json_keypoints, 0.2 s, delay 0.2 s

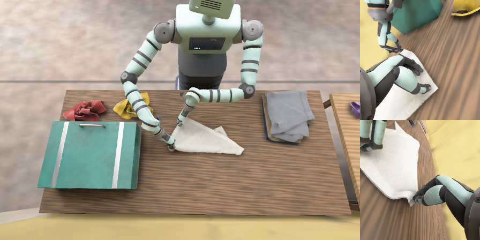R 643 -200 47, 25 0 -97, 43 89 12, 0, tips 11 37 104, 17 36 103, 2 47 106. L 482 -131 20, 0 1 -100, -85 52 0, 36, tips 13 -15 105, 17 -63 105, 3 -63 105. Base. Camera 872 -132 1135, -33 -1 -94, -1 100 -1
{"right": {"points": [612.9, -200.4, 162.7, 638.9, -208.8, 45.5, 647.5, -190.9, 47.8], "thumb": [11.1, 37.2, 104.1], "index": [17.3, 36.3, 103.0], "middle": [2.4, 46.8, 106.3]}, "left": {"points": [482.1, -131.7, 139.7, 458.6, -116.5, 19.7, 506.3, -145.6, 19.7], "thumb": [12.7, -14.9, 104.5], "index": [17.4, -63.4, 104.9], "middle": [3.5, -63.5, 105.3]}, "base": [0.0, 0.0, 0.000]}

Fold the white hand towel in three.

{"right": {"points": [613.0, -200.2, 162.7, 639.0, -208.7, 45.5, 647.6, -190.8, 47.8], "thumb": [17.3, 70.3, 84.0], "index": [15.5, 20.5, 94.0], "middle": [4.4, 31.6, 98.0]}, "left": {"points": [482.2, -131.5, 134.5, 458.6, -116.3, 14.6, 506.4, -145.4, 14.5], "thumb": [12.9, -14.7, 104.5], "index": [17.4, -63.5, 104.9], "middle": [3.5, -63.3, 105.6]}, "base": [0.0, 0.1, 0.000]}
